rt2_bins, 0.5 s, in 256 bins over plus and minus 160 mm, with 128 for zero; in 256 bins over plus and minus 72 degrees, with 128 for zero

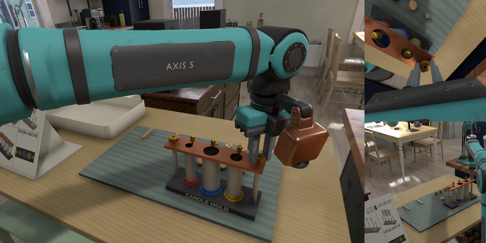R 554 -504 175, 0 0 -100, 61 -80 0, 25. Camera 120 -495 489, 82 32 -48, 34 -94 -5

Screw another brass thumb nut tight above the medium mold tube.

0 128 129 128 129 129 36 220
